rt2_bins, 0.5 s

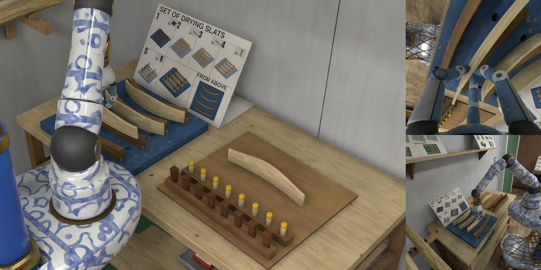R 410 351 133, -1 1 -100, 100 -1 -1, 4, tips 0 -16 146, 6 4 146, -5 4 146. Base. Camera -576 -957 1240, 59 53 -60, 68 -73 2

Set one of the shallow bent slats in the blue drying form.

0 134 127 105 124 141 125 255 128 124 130 132 131 131 124 130 131 128 128 128
